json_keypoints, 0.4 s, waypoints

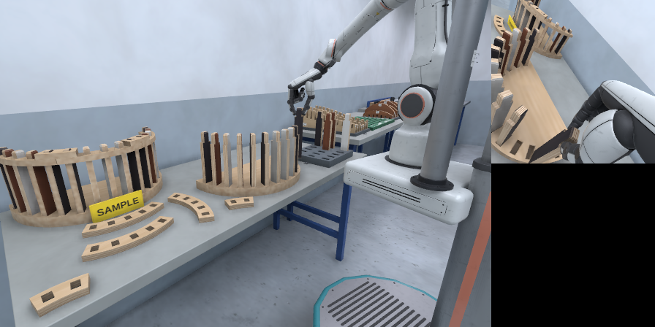R 569 42 257, 2 0 -100, 68 73 1, 7, tips 22 47 175, 22 86 177, 10 64 89, -14 61 80, -31 59 72. Base. Camera -341 849 402, 83 -47 -31, -50 -87 -2
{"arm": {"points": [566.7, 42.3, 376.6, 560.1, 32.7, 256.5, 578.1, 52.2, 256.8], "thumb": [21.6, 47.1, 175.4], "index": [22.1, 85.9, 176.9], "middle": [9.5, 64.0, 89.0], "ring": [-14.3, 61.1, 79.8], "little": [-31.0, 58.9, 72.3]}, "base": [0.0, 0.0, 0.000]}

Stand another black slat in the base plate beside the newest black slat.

{"arm": {"points": [548.5, 73.1, 375.2, 543.3, 66.7, 255.1, 555.9, 82.2, 255.4], "thumb": [24.0, 71.0, 166.9], "index": [25.8, 61.9, 168.1], "middle": [9.4, 63.1, 89.7], "ring": [-14.5, 61.5, 79.4], "little": [-30.3, 58.6, 72.3]}, "base": [0.0, 0.3, 0.000]}
